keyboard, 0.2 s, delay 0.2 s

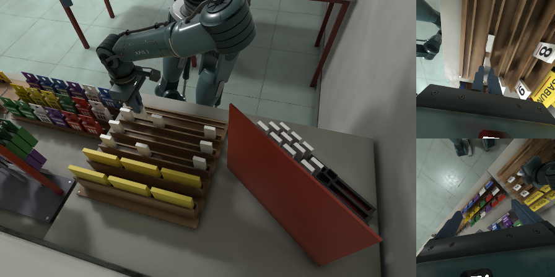R -390 320 654, 0 100 0, 65 0 -76, 110. L -241 599 512, 0 100 1, -30 1 -95, 10. Base. Camera 695, -4 84 55, 100 4 0

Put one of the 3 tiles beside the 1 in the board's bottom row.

L> d42 r14 s1 e1 x10
